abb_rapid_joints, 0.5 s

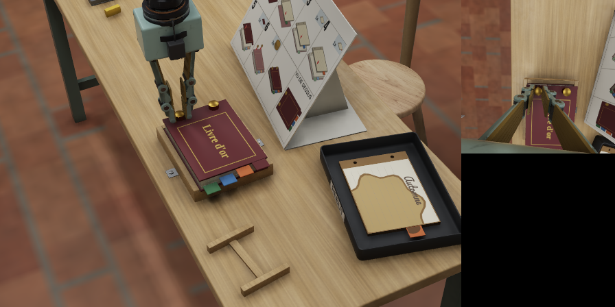R joints 29 55 72 0 53 -113, 873 -464 89, 0 0 -100, -99 11 0, 21. Torso joints 167. Camera 1245 753 1130, -27 -68 -68, -91 41 -5
MoveAbsJ [28.8,54.9,71.8,0.0,53.2,-112.6], vmax, fine, tool0;
g_MoveTo 21.1;
Set_torso [166.6];

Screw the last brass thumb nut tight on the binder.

MoveAbsJ [28.8,54.9,71.8,-0.1,53.2,-65.3], vmax, fine, tool0;
g_MoveTo 9.0;
